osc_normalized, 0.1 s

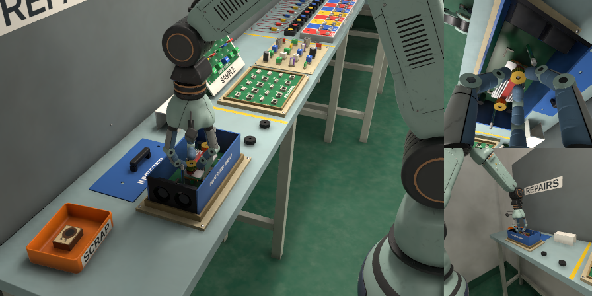R 406 7 80, 2 -1 -100, 100 -5 2, 23, tips 0 -19 147, 17 10 147, -17 10 147. Base. Camera 48 700 613, 33 -77 -54, -92 -39 0

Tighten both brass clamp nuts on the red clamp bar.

[0.000, 0.000, 0.000, 0.000, 0.000, 0.000, 0.97, 0.000, 0.017, 0.003, -0.011, -0.004, 0.003, 0.014, -0.008, 0.003, 0.000, 0.000, 0.000]
